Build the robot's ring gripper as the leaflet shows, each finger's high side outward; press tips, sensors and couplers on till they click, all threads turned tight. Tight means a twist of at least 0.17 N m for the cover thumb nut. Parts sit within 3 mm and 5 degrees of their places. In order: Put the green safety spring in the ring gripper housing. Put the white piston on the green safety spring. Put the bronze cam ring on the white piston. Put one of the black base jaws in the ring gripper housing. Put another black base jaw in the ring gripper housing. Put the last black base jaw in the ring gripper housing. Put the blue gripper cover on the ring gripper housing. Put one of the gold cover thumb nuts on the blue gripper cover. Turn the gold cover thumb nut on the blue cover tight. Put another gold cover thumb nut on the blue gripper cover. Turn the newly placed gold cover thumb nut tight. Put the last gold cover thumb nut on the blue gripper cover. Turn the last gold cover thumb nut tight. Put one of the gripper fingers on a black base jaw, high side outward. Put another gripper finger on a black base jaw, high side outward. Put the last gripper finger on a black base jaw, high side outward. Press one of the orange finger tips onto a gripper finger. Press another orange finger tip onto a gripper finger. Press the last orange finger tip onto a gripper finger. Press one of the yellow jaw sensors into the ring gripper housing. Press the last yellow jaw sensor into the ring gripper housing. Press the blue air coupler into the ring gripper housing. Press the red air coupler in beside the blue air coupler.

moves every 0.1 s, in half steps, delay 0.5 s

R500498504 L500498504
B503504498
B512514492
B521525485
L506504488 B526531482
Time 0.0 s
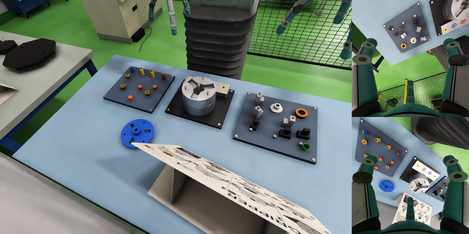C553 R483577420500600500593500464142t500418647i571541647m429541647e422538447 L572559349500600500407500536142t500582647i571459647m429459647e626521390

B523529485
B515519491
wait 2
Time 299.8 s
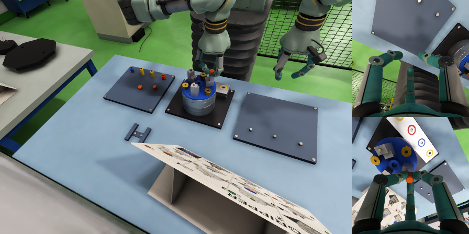C553 R517603376500600500599500484013t500484646i511507646m487507646e457558410 L572600364500600500417500444040t500528647i524486647m476486647e641553367

Ri503502501m497501501
R498488504t500499501i504502501m497501501
R498472504t500499501
R490454506t500499501
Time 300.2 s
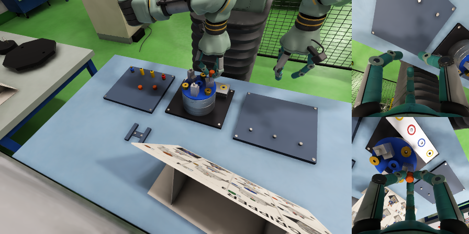C553 R517604376500600500599500484020t500480645i515508645m484509645e457559410 L572600364500600500417500444040t500528647i524486647m476486647e641553367

R474440513i501501501
R445450522t500499500m499501500
R413476535
R388508544
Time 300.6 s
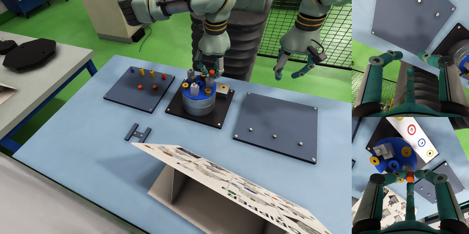C553 R517603376500600500599500484026t500479646i518510646m482510646e457558410 L572600364500600500417500444040t500528647i524486647m476486647e641553367

R374530549
R370542551
R370546551
R372548551
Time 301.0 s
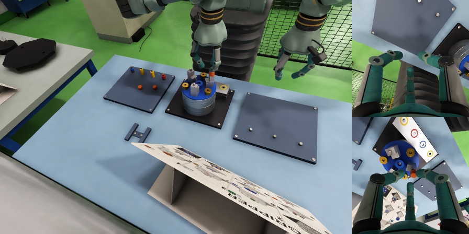C553 R508596379500600500599500484029t500478646i519511647m481511646e452553413 L573600364500600500417500444040t500528647i524486647m476486647e641553367

R372548551
R370548551
R370550551
R368550551
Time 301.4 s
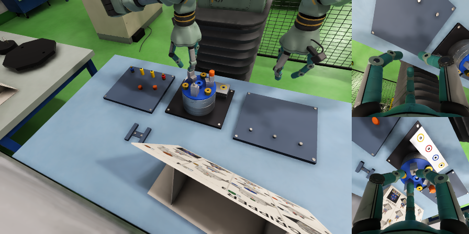C553 R488602386500600500599500484029t500478646i519511647m480511646e435557426 L572600364500600500417500444040t500528647i524486647m476486647e641553367

R370550551
R374548551
R380548547
R394544542
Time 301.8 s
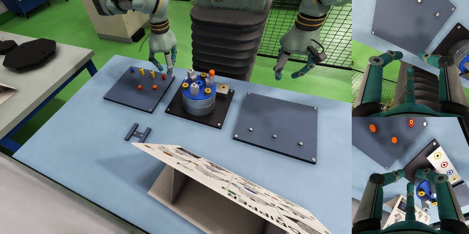C553 R471609392500600500599500484029t500478646i519511647m480511646e422561442 L572600364500600500417500444040t500528647i524486647m476486647e641553367

R415542533
R441532524
R469520515
hold
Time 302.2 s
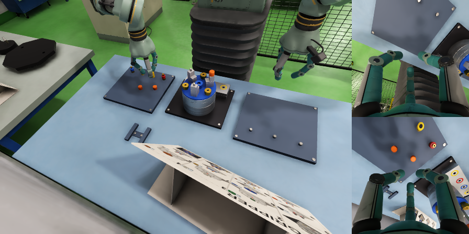C553 R449618400500600500599500484029t500478646i519511647m480511646e414564459 L572600364500600500417500444040t500528647i524486647m476486647e641553367

hold
R500498502
hold
hold
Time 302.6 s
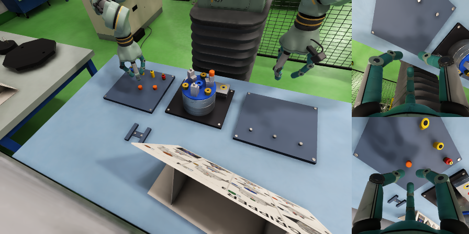C553 R440623404500600500599500484029t500478646i519511647m480511646e411566468 L572600364500600500417500444040t500528647i524486647m476486647e641553367

hold
hold
R504498500
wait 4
R502516502
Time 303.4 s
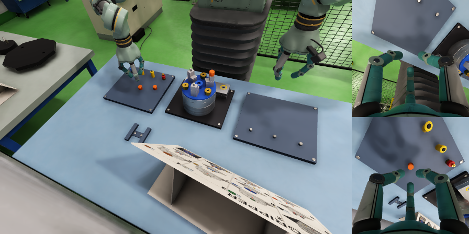C553 R439623404500600500599500484029t500478646i519511647m480511646e411566468 L572600364500600500417500444040t500528647i524486647m476486647e641553367

R502538502
R502564502
R502578502
R502574502
R502560504
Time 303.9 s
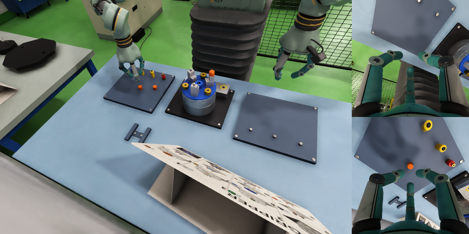C553 R440624403500600500599500484029t500478646i519511647m480511646e411567468 L572600364500600500417500444040t500528647i524486647m476486647e641553367

R502538502
hold
hold
R500500502
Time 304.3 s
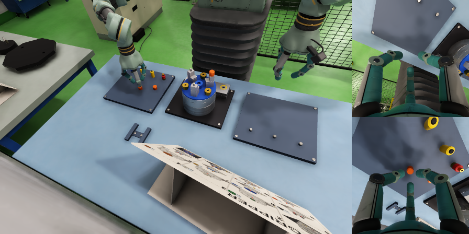C553 R440636403500600500599500484029t500478646i519511647m480511646e412572468 L572600364500600500417500444040t500528647i524486647m476486647e641553367

hold
hold
Rt500505500i495497499m504498500
hold
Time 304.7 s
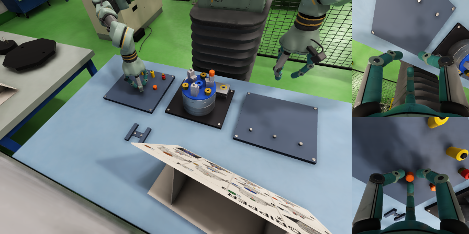C553 R440639403500600500599500484029t500478646i519511647m480511646e412575468 L572600364500600500417500444040t500528647i524486647m476486647e641553367

Rt500505500i496497500
Rt500504500i497498500m504498500
Rt500502499i498499499m503498499
Rt500508496i489494494m511494495
Rt500514493i482490489m517490490
Rt500515492i481489488m519489488
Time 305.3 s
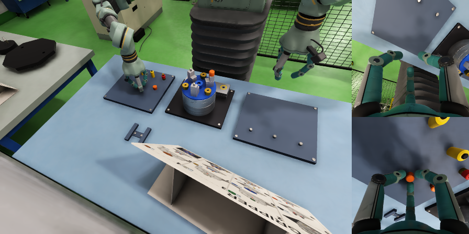C553 R440640403500600500599500484020t500482646i515509646m484510646e412575468 L572600364500600500417500444040t500528647i524486647m476486647e641553367

Rm519489488
hold
R504490500t500514493
R510476496500502500500
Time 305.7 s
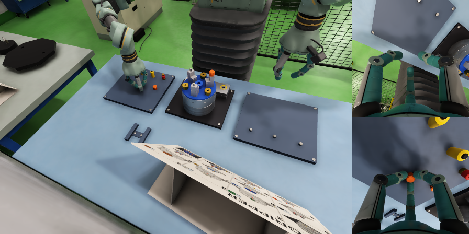C553 R440640403500600500599500484014t500485645i512507645m486508646e412575468 L572600364500600500417500444040t500528647i524486647m476486647e641553367

R529460485500504500500
R555444466500510500500
R580434449500512500500
R598426438500516500500
